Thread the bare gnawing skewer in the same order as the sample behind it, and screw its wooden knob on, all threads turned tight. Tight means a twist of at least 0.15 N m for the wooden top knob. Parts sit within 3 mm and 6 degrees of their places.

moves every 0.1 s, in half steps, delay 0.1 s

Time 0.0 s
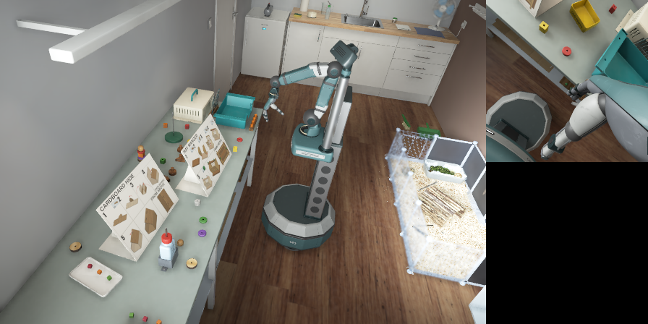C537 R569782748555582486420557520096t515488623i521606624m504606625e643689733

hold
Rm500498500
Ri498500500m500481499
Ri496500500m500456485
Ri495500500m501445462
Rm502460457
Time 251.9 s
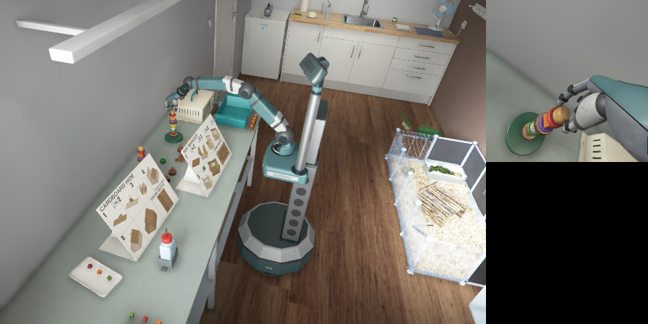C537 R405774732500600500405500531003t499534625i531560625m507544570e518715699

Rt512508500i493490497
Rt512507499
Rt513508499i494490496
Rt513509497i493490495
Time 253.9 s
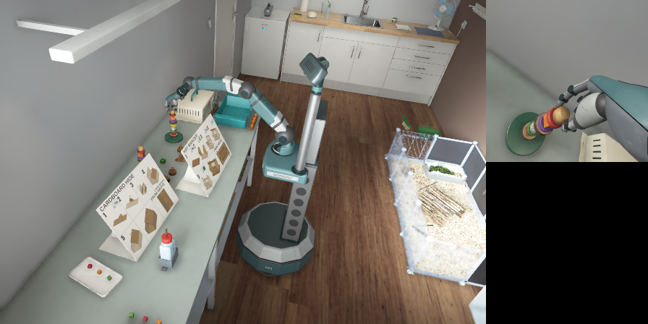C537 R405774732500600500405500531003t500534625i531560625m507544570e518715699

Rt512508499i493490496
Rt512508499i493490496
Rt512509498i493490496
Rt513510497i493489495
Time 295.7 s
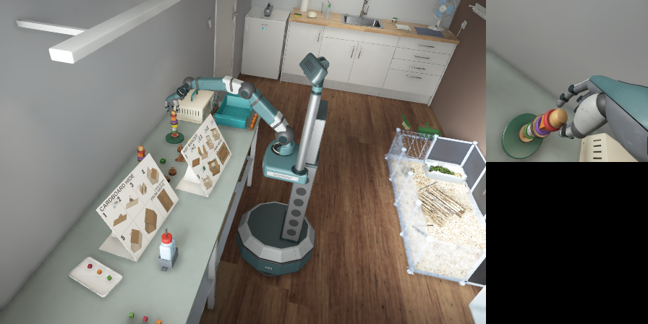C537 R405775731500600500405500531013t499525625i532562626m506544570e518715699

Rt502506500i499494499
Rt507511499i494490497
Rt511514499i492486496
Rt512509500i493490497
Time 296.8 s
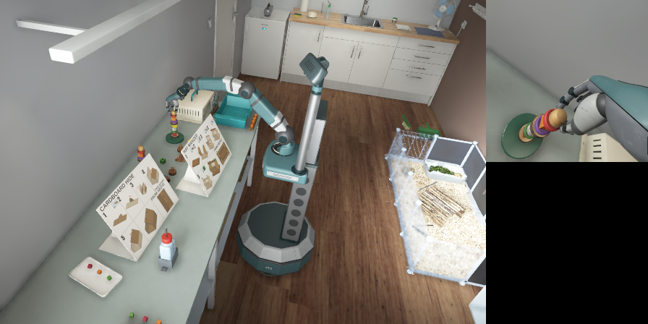C537 R405775732500600500405500531005t502530624i527556625m506544570e518715699

hold
Rt501499500i501502500
Rt499496500i503505500
Rt498496500i504505500
hold
Rt498499500
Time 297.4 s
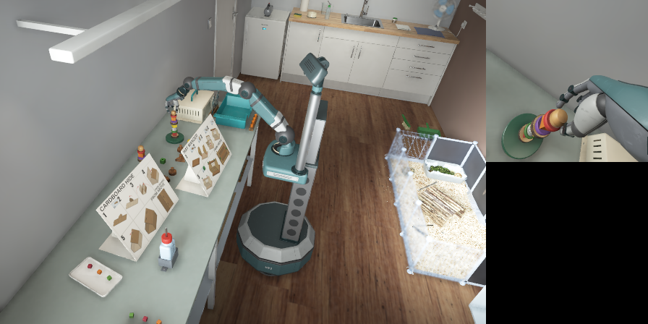C537 R405775731500600500405500531012t500526624i531561625m506544570e518715699

Rt498501500i502499500
hold
Rt501503500i500497500
Rt506508500i495492498
Rt510513500i492487497
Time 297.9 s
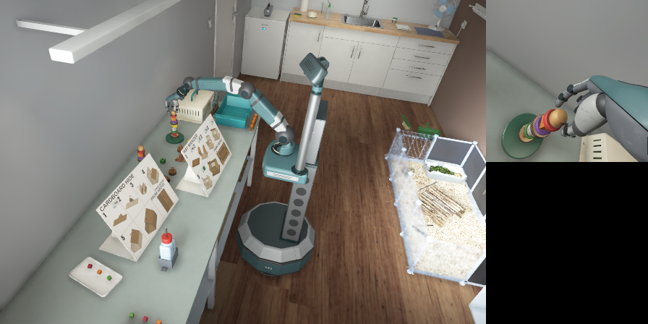C537 R405775732500600500405500531009t498528624i532559625m506544570e518715699

Rt510513499i492487496
Rt511508500i494491497
hold
hold
hold
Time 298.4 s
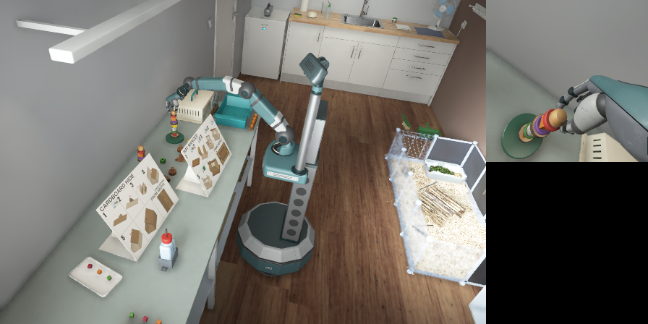C537 R405775732500600500405500531005t501530625i527556625m506544570e518715699

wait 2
Rt511509500
Rt511509499
hold
Rt506508499i498493497
Rt500501500i502501499
Rt497496500i505505500
Rt499495501i502506501
Rt505492500i496508501
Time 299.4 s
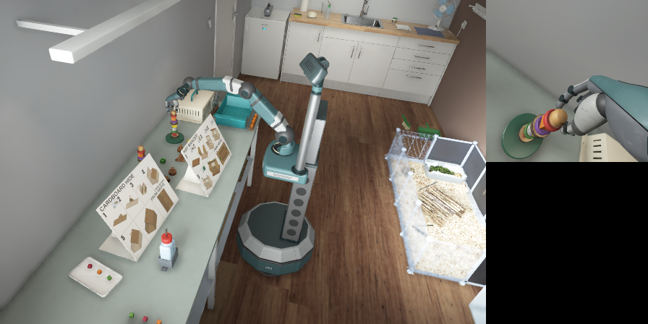C537 R405775731500600500405500531010t499527624i531560625m506544570e518715699

Rt511492500i489507500
Rt514494500i487505500
Rt499501500i501500500
Rt503503500i499503500m500500502
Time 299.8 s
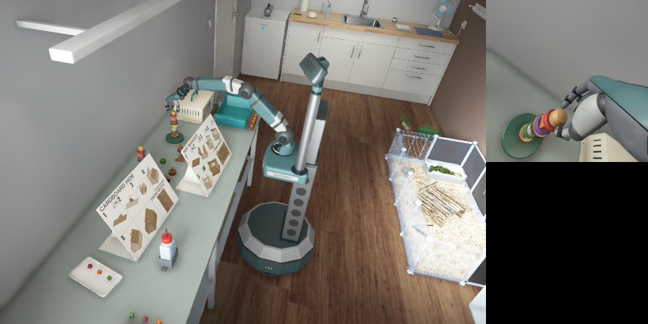C537 R405775732500600500405500531021t509519625i520567625m506544570e518715699

Rt506503499i495504500m500500504
Rt507502499
R504500495t508498499i496506500
R511500488500498500500t507498500i499505500
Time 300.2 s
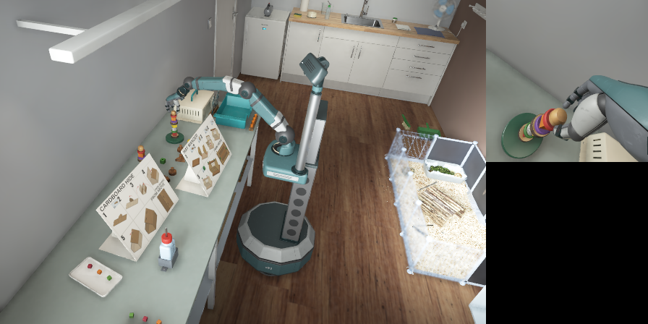C537 R406775731500600500405500531023t513519624i516572625m506544574e518715699

R511498488
R506498495t500499500
R501500498t498500500
hold
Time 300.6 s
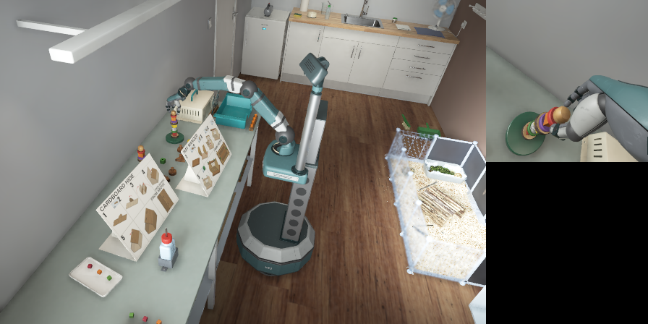C537 R407775730500600500405500530026t517518624i516575625m506544574e520713698

Rt498512500i499488500
Rt499512500
Rt499511500i500487500
Rt500499500i501497499
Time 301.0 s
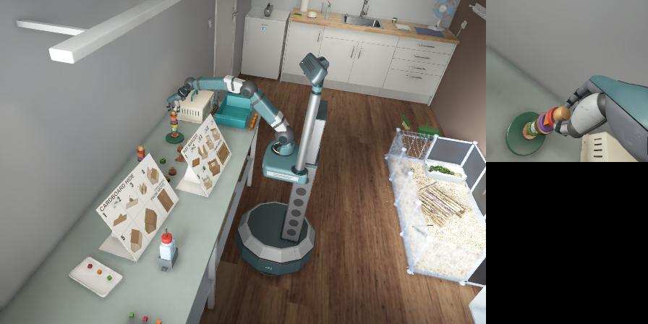C537 R407775730500600500405500530014t515527625i514568626m506544574e520713698

Rt501505498i502492497m500500498
Rt501511496i502486495m500500497
Rt501514496i502484495m500500497
Rt501514496i502484495m500500497
Rm500500497
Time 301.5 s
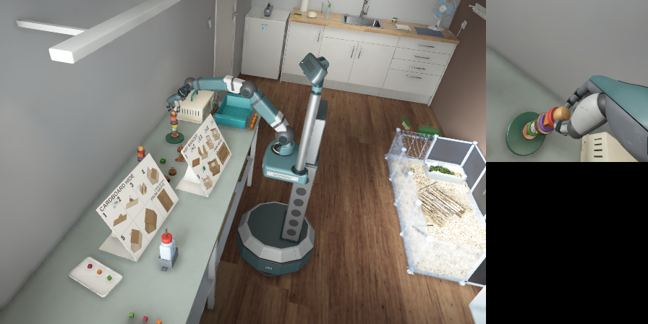C537 R407775730500600500405500530013t515527624i515567625m506544571e520713698

Rm500500497
Rm500500497
hold
Ri503484496m500500497
Rt500508498i501492498m500500502
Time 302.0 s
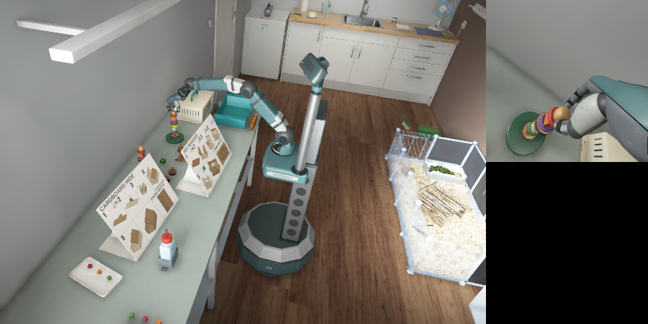C537 R407775730500600500405500530013t515527624i515567625m507544566e520713698

Rt500496500i500504500m500500504
Rt498495500i501504500m500500505
Rt492497500i507502500
Rt486502500i513498500m500500503
Rt484507500i515494500
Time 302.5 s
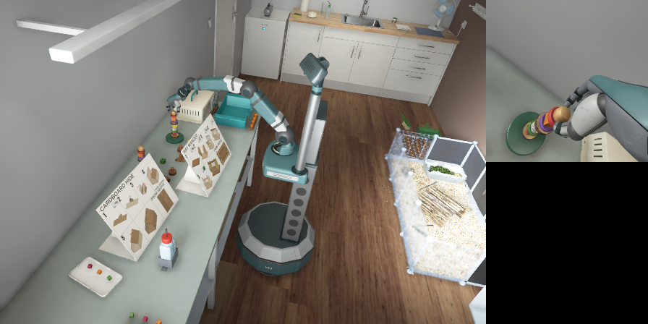C537 R407775730500600500405500530019t510523624i520570625m507544571e520713698

Rt489509500i510492500
Rt500511500i502490499m500501501
Rt509514499i494486497m500501501
Rt513516498i492484495
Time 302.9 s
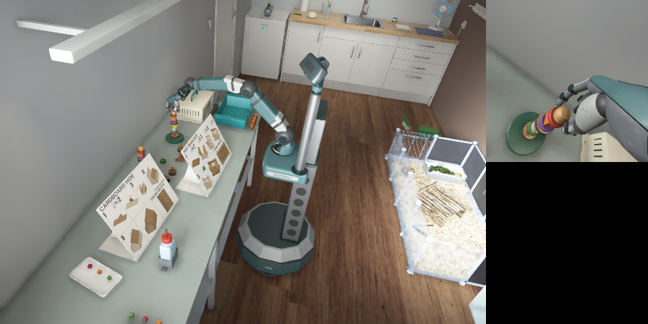C537 R407775730500600500405500530004t499533624i531561625m507544573e520713698

Rt514510499i493488496m500500501
hold
Rt514510498i492488495
Rt515510497m500500501
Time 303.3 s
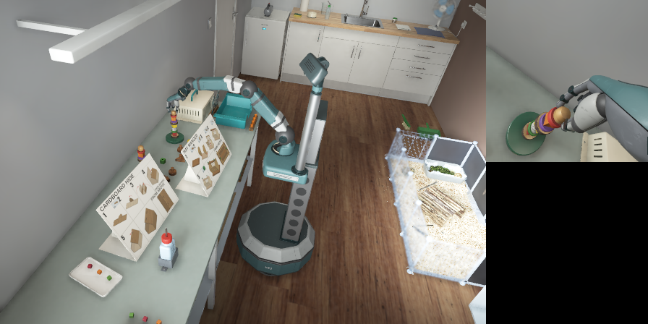C537 R407775729500600500405500530004t501534624i528561625m507544574e520713698

Rt516511496i492488494
Rt517512496
Rt518513496i493487495
Rt518514496
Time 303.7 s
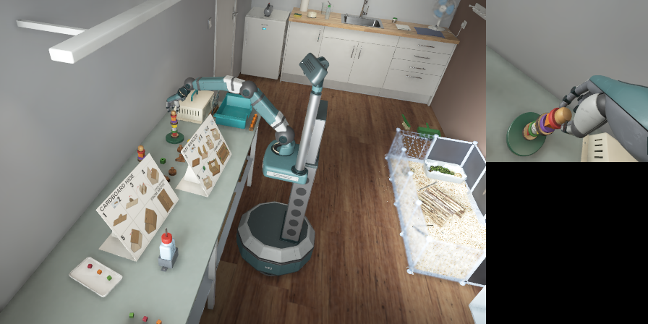C537 R407775729500600500405500530008t501531623i522563625m507544575e520713698

Rt518515496i496486495
Rt514513497i498487496
Rt512504499i497496498
Rt511495501i498505500
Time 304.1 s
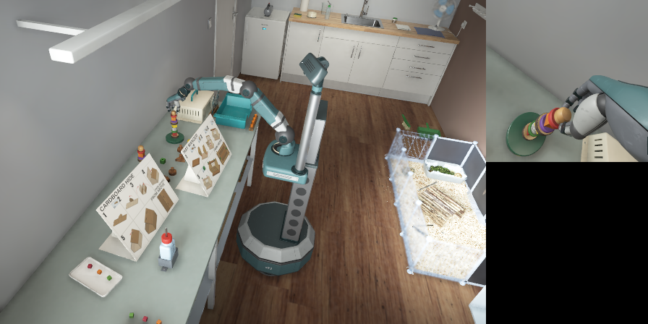C537 R407775729500600500405500530012t505528623i516566625m507544575e520713698

Rt510494501i498506500
hold
hold
hold
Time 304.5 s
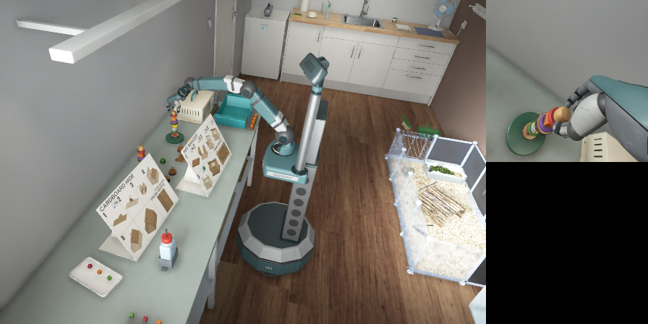C537 R407775730500600500405500530020t515523624i515572625m507545575e520713698

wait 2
Rm500499499
hold
Rt500492501i501507500
Rt500491501i501509500
R500496500i500507500
R500486500
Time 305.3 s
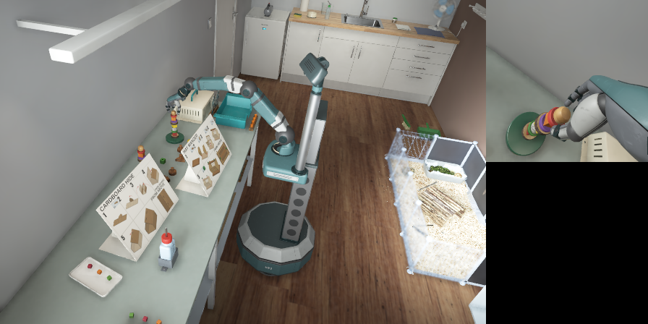C537 R407775730500600500405500530032t515515625i515579625m507544574e520713698

R500474500
R506458499
R512450497
R533454489
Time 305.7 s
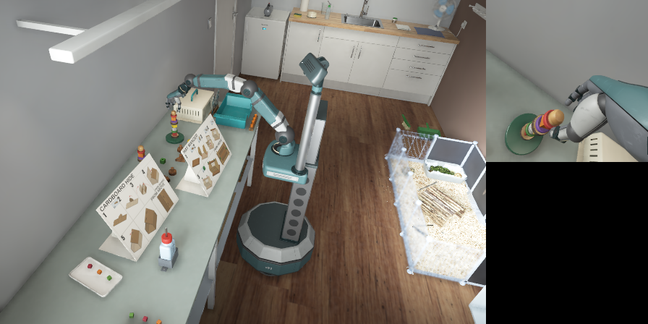C537 R409766729500600500405500530033t515514625i515580625m507544574e522711698

R552462484
R560466482
R556472484500500500500
R542480486
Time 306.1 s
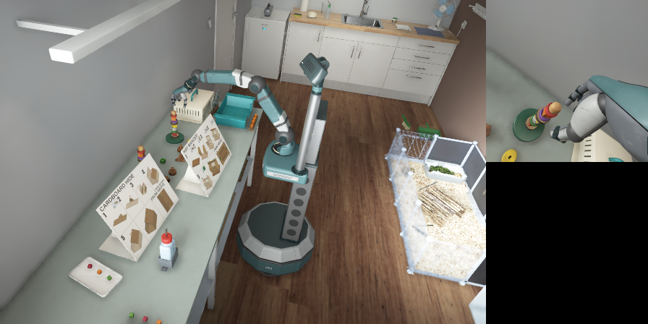C537 R420759726499600500405499530033t515514625i515580625m507544574e533701694

R527488490
R512496497
hold
R500500500
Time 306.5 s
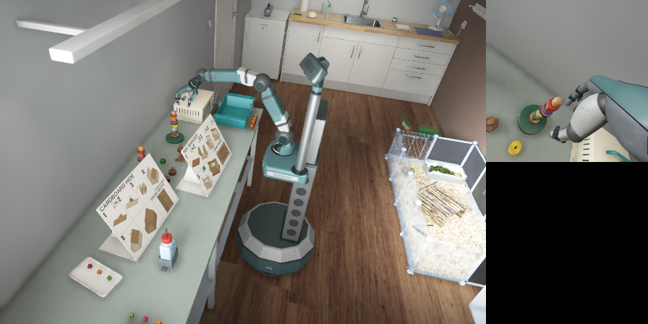C537 R424757725500600500405500530033t515514625i515580625m507544574e537699693

hold
hold
hold
hold
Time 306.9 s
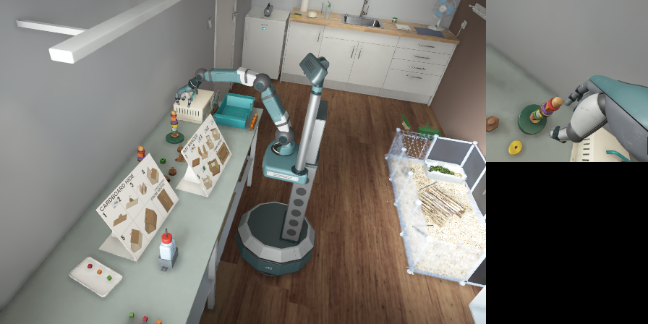C537 R424757724500600500405500530033t515514625i515580625m507544574e537699693

hold
hold
hold
hold
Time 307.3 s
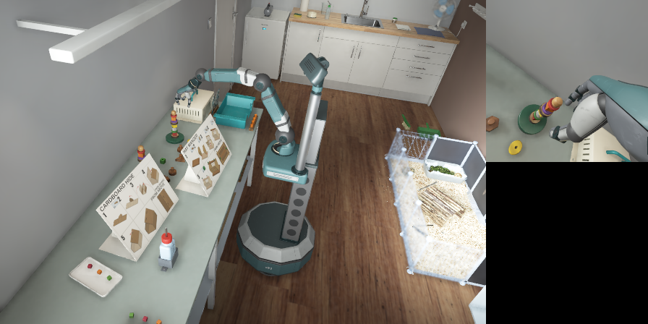C537 R424757724500600500405500530033t515514625i515580625m507544574e537699693

done
